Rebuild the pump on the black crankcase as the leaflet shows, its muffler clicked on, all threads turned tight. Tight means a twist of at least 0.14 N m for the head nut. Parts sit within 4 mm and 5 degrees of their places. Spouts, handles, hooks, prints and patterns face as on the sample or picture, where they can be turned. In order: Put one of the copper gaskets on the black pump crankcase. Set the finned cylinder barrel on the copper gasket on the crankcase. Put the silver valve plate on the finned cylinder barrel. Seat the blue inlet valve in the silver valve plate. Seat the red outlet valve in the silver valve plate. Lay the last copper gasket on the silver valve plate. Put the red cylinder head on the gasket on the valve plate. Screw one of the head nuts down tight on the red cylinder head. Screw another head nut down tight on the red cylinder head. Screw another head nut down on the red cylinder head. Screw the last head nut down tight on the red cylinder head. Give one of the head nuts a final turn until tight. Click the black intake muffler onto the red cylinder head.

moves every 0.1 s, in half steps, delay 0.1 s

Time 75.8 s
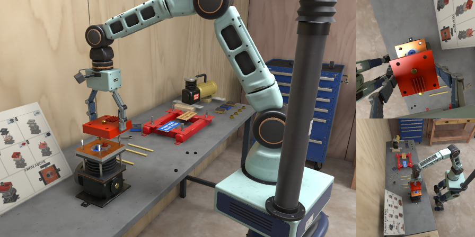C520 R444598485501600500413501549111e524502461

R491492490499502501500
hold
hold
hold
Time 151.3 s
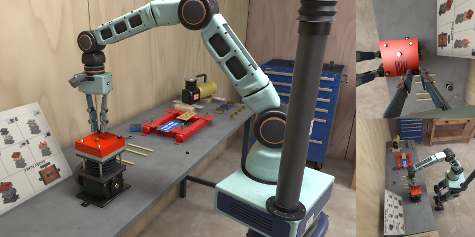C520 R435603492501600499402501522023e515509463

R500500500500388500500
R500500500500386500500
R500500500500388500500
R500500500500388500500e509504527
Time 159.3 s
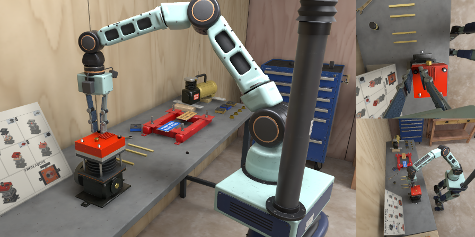C520 R435603492501600500598499478023e520512482

R501500501499392499500
R500500500500400500500
R500500500500416500500
R500500500500448500500
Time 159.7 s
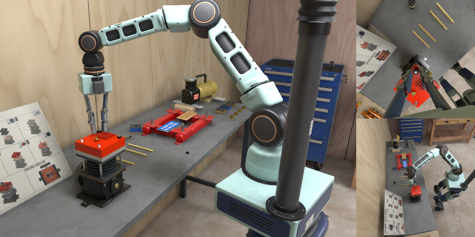C520 R435603492501600499584500555023e521515487

R500500500500482500477
R500500500500500500500
R499500499500504500500
hold
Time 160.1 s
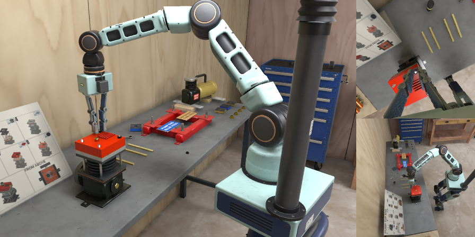C520 R435603492501600500569500572013e521515489

hold
R500500500500534500500
R500500500499570501500
R500500500500592500500
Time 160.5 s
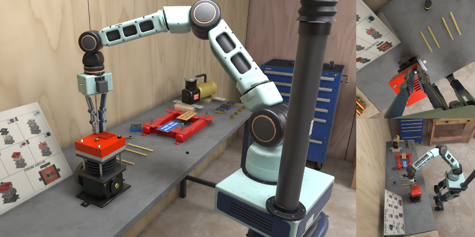C520 R435603492501600500576500565012e521515488

R499500499500600500500
R499500499500604500500
R499500499500606500500
R499500499501604501500
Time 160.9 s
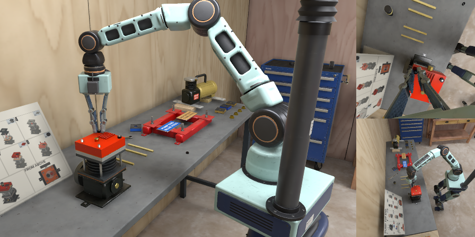C520 R435603492501600499600499497012e520513483

R499500499501608501500
R499500499500606500500
R499500499500606500500
R499500499500606500500
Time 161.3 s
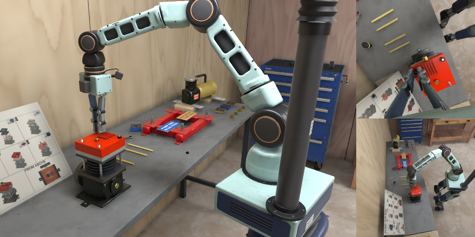C520 R436603492501600499569499428012e519511478

R499500499500606500500
R499500499500606500500
R499500499500604500500
R499500499500604500500
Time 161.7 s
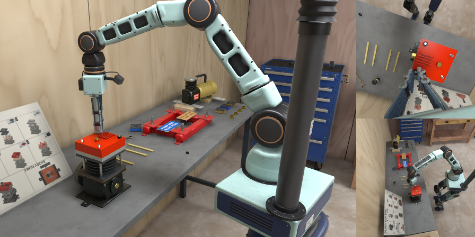C520 R436603492501600499496499400012e518510473

R499500499500606500500
R500500500500606500500e496498487
R500500500500606500500
R500500500500606500500
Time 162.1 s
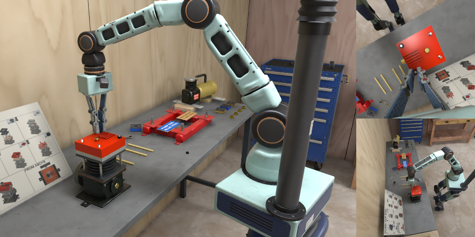C520 R435603492501600499427500432012e516509469

R500500500500608500500
R500500500500606500500
R500500500500608500500
R500500500501604499500
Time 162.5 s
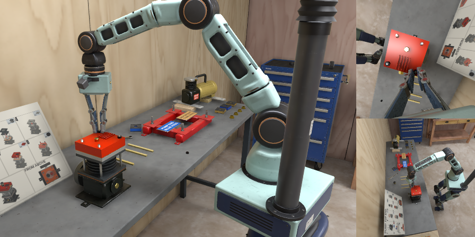C520 R435603492500600499400501505012e515509465

R500500500501604499500
R500500500500596500500
R500500500500588500500
R500500500500578500500
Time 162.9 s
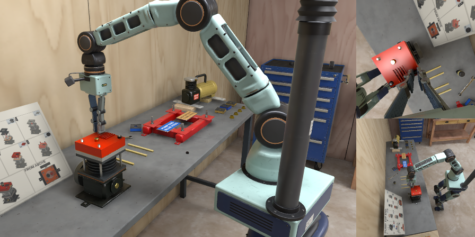C520 R435603492501600499431501572012e513509461

R500500500500568500500
R500500500501558499500
R500500500501546499500
R500500500500526500500
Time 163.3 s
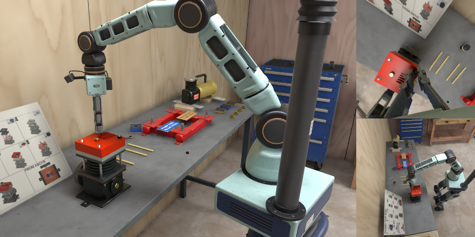C520 R435603492501600499475501597012e512510458

hold
hold
hold
R500500500500502500511
R500500500500500500500
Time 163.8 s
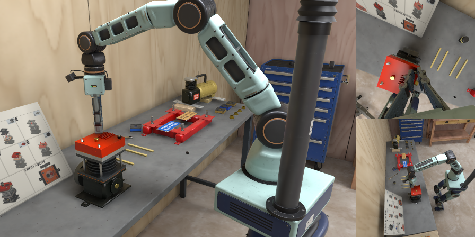C520 R435603492501600499485501599012e512510457

R500500500500492500500
R500500500500466500500
R500500500500438500500
R500500500500414500500
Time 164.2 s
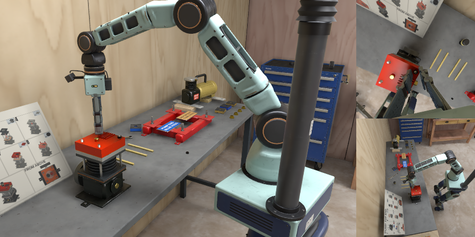C520 R435603492501600499475501597023e512510458

R500500500500402500500
R500500500500400500500
R500500500500398500500
R500500500500400500500
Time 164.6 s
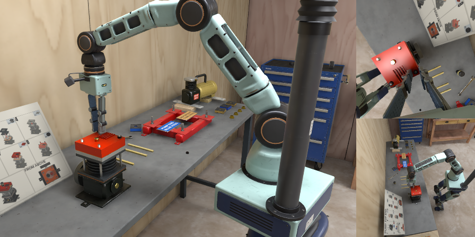C520 R435603492501600500419501559023e514509461

R500500500500396500500
R500500500500396500500
R500500500500400500500
R500500500500408500500
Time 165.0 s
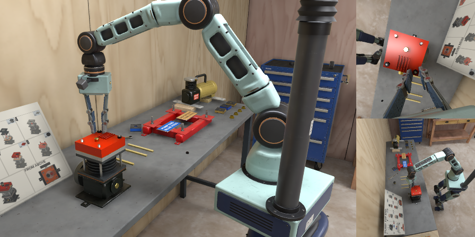C520 R435603492500600500401500487023e515509465

R500500500499424499500
R500500500499456499500
R500500500500484500477
hold
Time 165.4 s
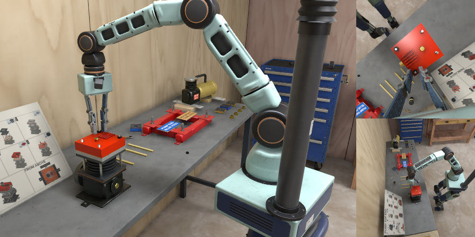C520 R435603492501600499422500438023e516509468

R500500500500504500500
hold
hold
R500500500500512500500
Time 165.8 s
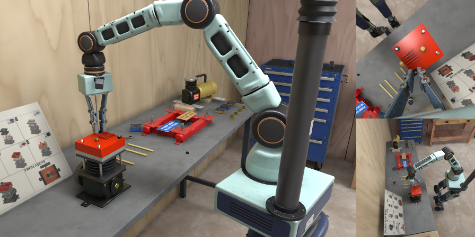C520 R435603492501600499422500438012e516509468

R500500500500522500500
R500500500500530500500
R500500500500534500500
R500500500500534500500
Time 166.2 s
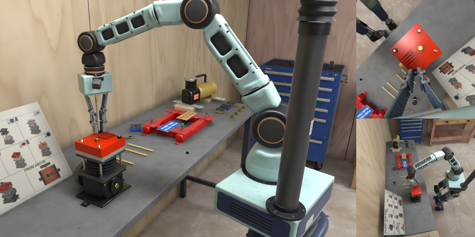C520 R435603492501600499415500448012e516509468

R500500500500528500500
R500500500500518500500
hold
hold
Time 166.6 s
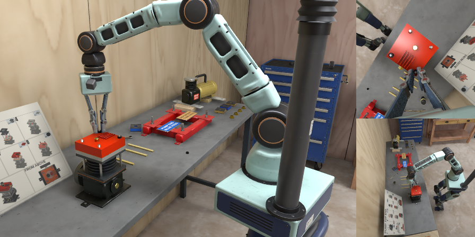C520 R435603492501600499407500464012e516509467

R500500500500502500511
hold
hold
hold
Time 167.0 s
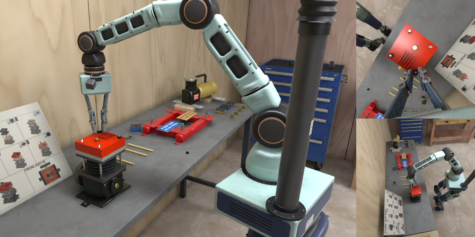C520 R435603492501600499406500465022e516509467

hold
hold
R501478501
R510460508500496500500
R538468530500482500500
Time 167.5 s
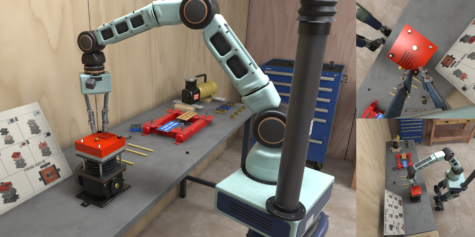C520 R435602492501600499406500465023e516509466

R565492551500470500500
R578516562500464500500
R575530559500462500503
R574542558501462499503
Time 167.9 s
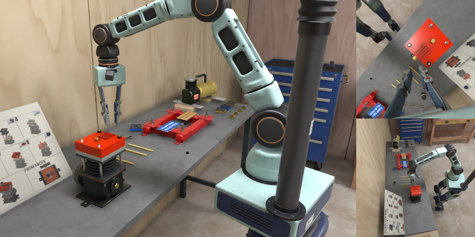C520 R447599502500600499414500448023e524504469

R573546560501462499500
R572548559500462500500
R571548557500462500500
R572548556501462499500
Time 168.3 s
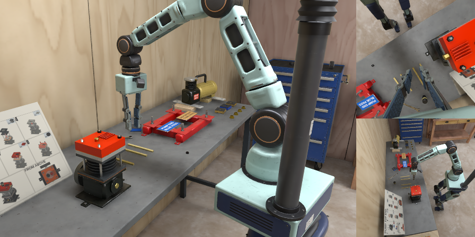C520 R463609515500600499433499426026e531502474

R574550558501462499500
R571548557501464499500e524506538
R571548557501464499500
R572550559501462499500
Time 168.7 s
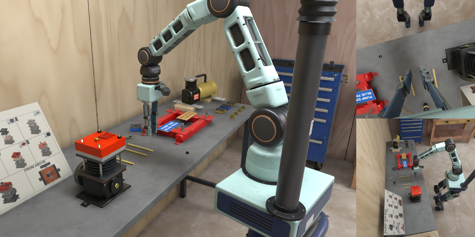C520 R478619527500600500456500410026e536502480

R571548557500462500500
R571548557500462500500
R572548556501462499503
R569546556501462499500
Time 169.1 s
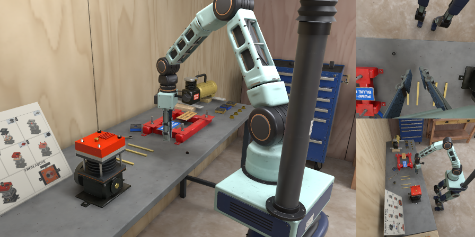C520 R494630540500600499483499402026e542505490

R568546554501464499500
R559540547501470499500
R549532539501474499500
R533522527500482500500
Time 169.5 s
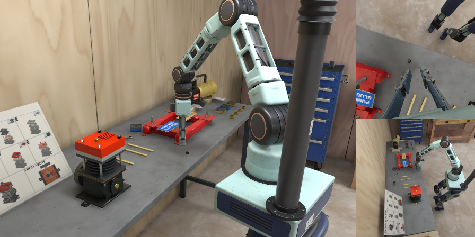C520 R508640551500600500509500400029e547510499

R525516518500488500500
hold
R501500501
hold
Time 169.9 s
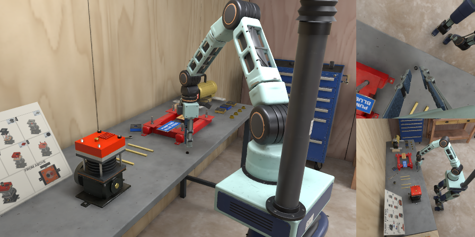C520 R513643555500600500519500402029e550512503

hold
hold
R500514500
R499530499
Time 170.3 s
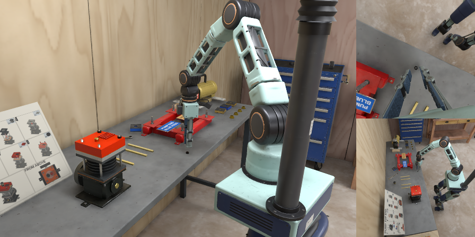C520 R513643555500600500518500402029e550512503

R497536500500502500500
R497532500
R499526499
R500520500
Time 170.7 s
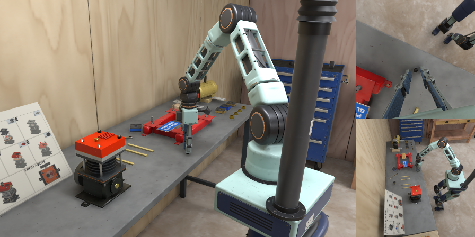C520 R512651555500600500517500402029e548516506

R500510500
hold
hold
R500500500500500500471
hold
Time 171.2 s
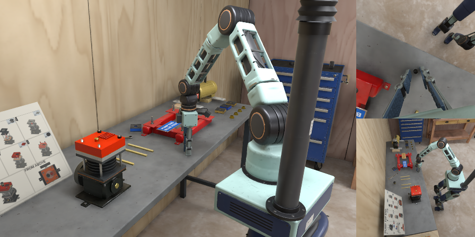C520 R512653555500600500517500402029e547517507

hold
hold
hold
hold
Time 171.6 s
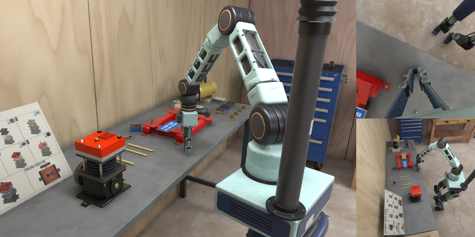C520 R512653555500600500517500402012e547517507

hold
hold
hold
hold
R497478497500498500500
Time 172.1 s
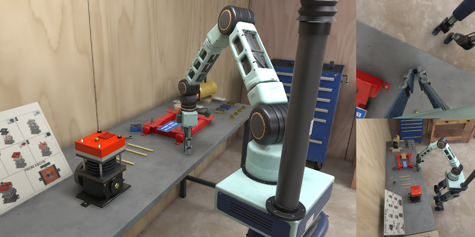C520 R512653555500600500517500402012e547517507

R492458491500494500500
R474448475500482500500
R457454458500472500500
R446456449501464499500
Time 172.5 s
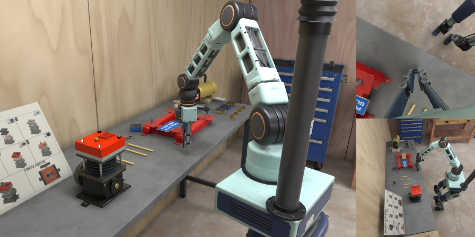C520 R510646553500600500524500403012e548513503

R445458448499464499500
R445458448499464499500
R445458448499464499500
R446458446500462500500
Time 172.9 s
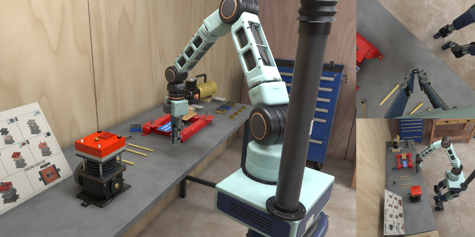C520 R498636541501600501549500413012e546507496

R445458445499462501500
R446458446497464500500
R446460449499464499500
R446460449500464500500
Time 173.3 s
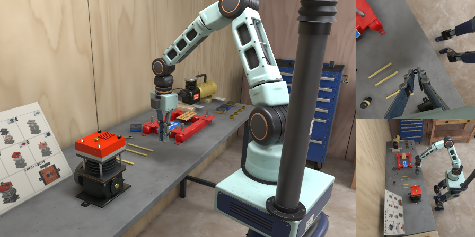C520 R487627530501600500571500429012e545504489

R445458448499462501500
R443458446499462501500
R445460448499464499500
R445460448499464499500
